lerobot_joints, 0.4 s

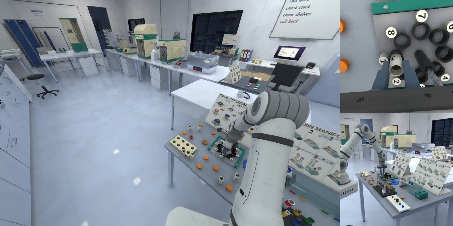R joints 7 37 108 0 34 -68, 569 -64 58, 0 0 -100, 88 -48 0, 23. Torso joints 480. Base. Camera 7 175 746, 77 22 -60, 28 -96 0
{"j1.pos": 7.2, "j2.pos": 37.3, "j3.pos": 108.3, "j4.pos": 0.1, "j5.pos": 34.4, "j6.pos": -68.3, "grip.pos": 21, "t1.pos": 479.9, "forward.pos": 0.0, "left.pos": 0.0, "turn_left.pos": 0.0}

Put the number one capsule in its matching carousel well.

{"j1.pos": 7.2, "j2.pos": 37.4, "j3.pos": 108.2, "j4.pos": 0.1, "j5.pos": 34.4, "j6.pos": -68.3, "grip.pos": 35, "t1.pos": 479.9, "forward.pos": 0.2, "left.pos": 0.0, "turn_left.pos": 0.0}
